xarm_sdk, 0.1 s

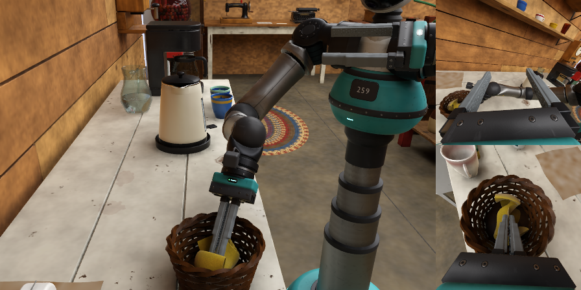R 570 -27 54, 62 22 -75, 33 -94 0, 2. L 356 45 402, 32 -95 -7, -87 -32 37, 80. Camera 984 353 507, -68 -62 -40, -68 74 0
right.set_servo_cartesian([569.7, -27.3, 54.2, 179.7, -41.4, 19.5])
right.set_gripper_position(26)
left.set_servo_cartesian([356.1, 44.7, 402.2, 100.7, -68.0, 8.6])
left.set_gripper_position(850)

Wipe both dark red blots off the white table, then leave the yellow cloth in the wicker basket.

right.set_servo_cartesian([569.5, -27.3, 54.5, 179.7, -41.4, 19.5])
right.set_gripper_position(59)
left.set_servo_cartesian([356.1, 44.6, 402.1, 100.7, -68.0, 8.6])
